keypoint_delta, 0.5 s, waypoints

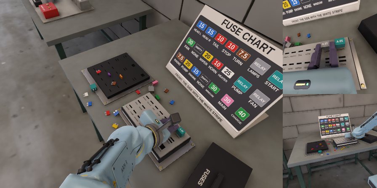R 113 521 288, 74 43 52, 57 2 -82, 22. Base. Camera 585, 1 78 63, 100 -2 0

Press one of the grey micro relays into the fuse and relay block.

R501500499491500512508501487 B500500500
